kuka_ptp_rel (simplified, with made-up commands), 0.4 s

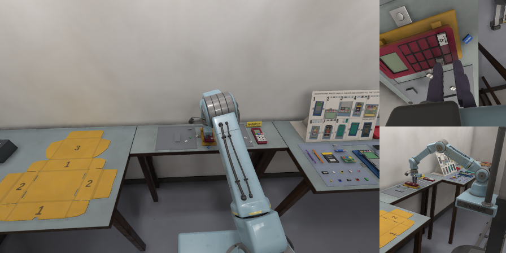R joints -13 59 -15 74 -1 63 70, 676 52 859, -7 0 -100, -100 6 7, 15. Torso joints 542. Camera 23 181 1535, 73 -4 -68, -5 -100 0

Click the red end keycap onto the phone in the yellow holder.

PTP_REL {A1 4.01, A2 4.98, A3 -1.77, A4 -13.20, A5 -1.28, A6 7.83, A7 0.63}
GRIP(18.0)
